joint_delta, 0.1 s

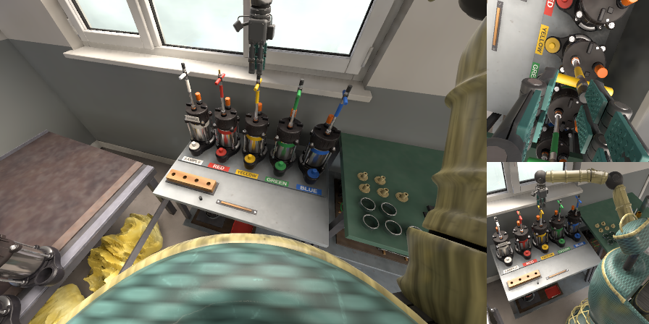R joints 127 19 59 78 -52 -83 -28, 831 -29 544, 0 0 -100, 97 -26 0, 32. Torso joints 658. Base. Camera 127 2 822, 64 2 -77, 3 -100 0

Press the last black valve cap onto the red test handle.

R514503506561501521548500 B500500500
